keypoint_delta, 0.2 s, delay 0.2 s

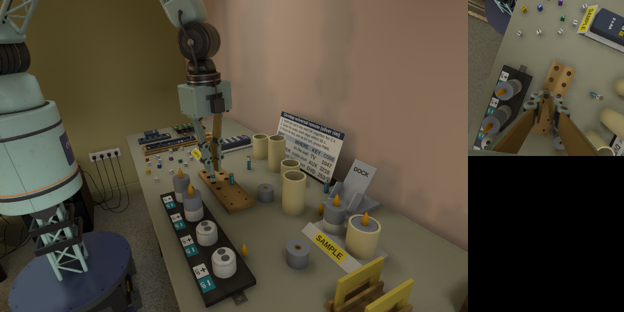R -83 348 693, 0 100 0, 76 0 65, 13. Base. Camera 430, -2 42 91, 100 6 0

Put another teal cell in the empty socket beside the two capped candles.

R502440445509500500491500504 B500500500
